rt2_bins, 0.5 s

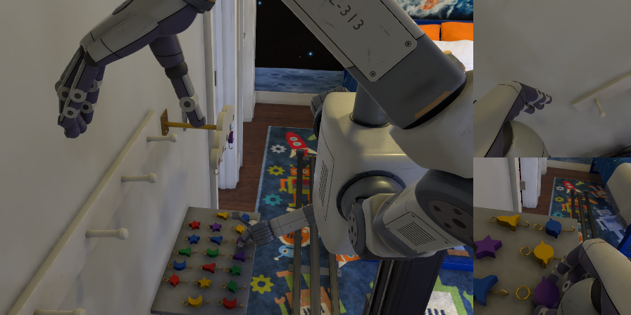R 299 -408 19, 47 -18 -87, -35 -94 0, 17, tips 15 23 124, 15 67 125, 6 44 73, -10 40 65, -22 39 59. L 413 368 921, 0 0 -100, -100 0 0, 96, tips 15 12 123, 21 -106 124, 4 -106 125, -13 -107 122, -28 -104 102. Base. Camera 310 763 1120, 1 -85 -53, -100 -1 0

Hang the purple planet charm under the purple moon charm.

0 120 107 194 121 77 129 251 129 130 128 129 126 127 128 128 125 128 128 125 129 129 126 128 128 128 128 128 128 0 128 128 128 128 128 128 128 128 128 128 128 128 128 128 128 128 128 128
